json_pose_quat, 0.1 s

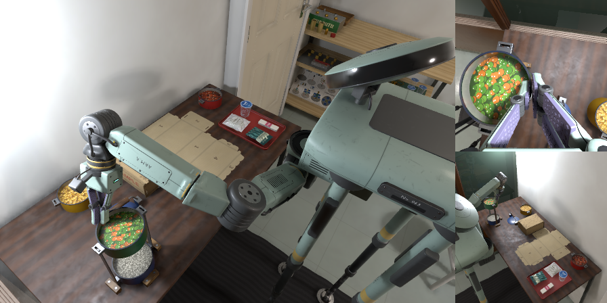R 575 506 243, -14 37 -92, 98 16 -8, 3. Base. Camera 130 686 925, 34 -60 -72, -83 -55 8
{"arm": {"position": [0.575, 0.506, 0.243], "rotation": [0.178, -0.639, -0.742, -0.098], "gripper": 0.003}, "base": [0.000, 0.000, 0.000]}

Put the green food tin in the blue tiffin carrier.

{"arm": {"position": [0.575, 0.505, 0.241], "rotation": [0.180, -0.639, -0.741, -0.096], "gripper": 0.000}}
